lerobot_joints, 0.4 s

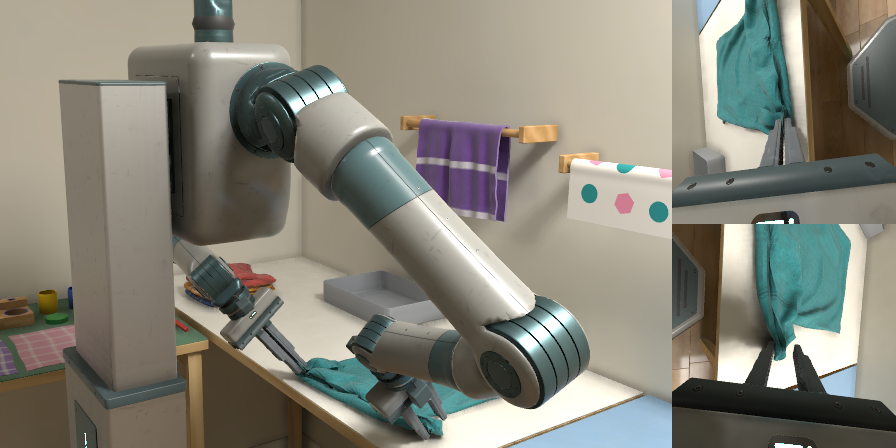R joints 20 57 -90 134 -21 -65 9, 353 -199 30, 61 23 -76, 79 -8 61, 34. L joints 21 48 -104 138 -30 -80 14, 285 139 35, 60 -25 -76, -79 -8 -60, 4. Torso joints 818. Base. Camera -462 -1117 631, 54 81 -20, 83 -56 1
{"right_j1.pos": 19.6, "right_j2.pos": 56.6, "right_j3.pos": -89.9, "right_j4.pos": 133.9, "right_j5.pos": -20.9, "right_j6.pos": -64.8, "right_j7.pos": 9.4, "right_grip.pos": 27, "left_j1.pos": 21.0, "left_j2.pos": 47.6, "left_j3.pos": -104.0, "left_j4.pos": 137.5, "left_j5.pos": -29.8, "left_j6.pos": -79.5, "left_j7.pos": 13.8, "left_grip.pos": 3, "t1.pos": 818.2, "forward.pos": 0.0, "left.pos": 0.0, "turn_left.pos": 0.0}

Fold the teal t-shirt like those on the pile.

{"right_j1.pos": 29.9, "right_j2.pos": 54.5, "right_j3.pos": -88.1, "right_j4.pos": 141.7, "right_j5.pos": 7.0, "right_j6.pos": -79.3, "right_j7.pos": 0.7, "right_grip.pos": 27, "left_j1.pos": 21.0, "left_j2.pos": 47.6, "left_j3.pos": -104.0, "left_j4.pos": 137.5, "left_j5.pos": -29.9, "left_j6.pos": -79.6, "left_j7.pos": 13.8, "left_grip.pos": 4, "t1.pos": 818.2, "forward.pos": 0.0, "left.pos": -0.1, "turn_left.pos": 0.0}
